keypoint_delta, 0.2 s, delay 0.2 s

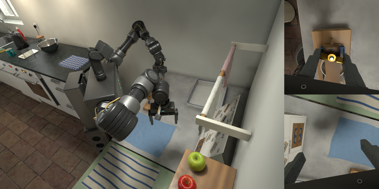R 11 695 561, 0 100 0, -100 0 6, 110. L 28 859 1148, 0 100 0, 73 0 -69, 43. Base. Camera 1026, -10 66 75, 99 14 0

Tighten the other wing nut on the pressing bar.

R500500500 L500500500490500502509500498 B500500500
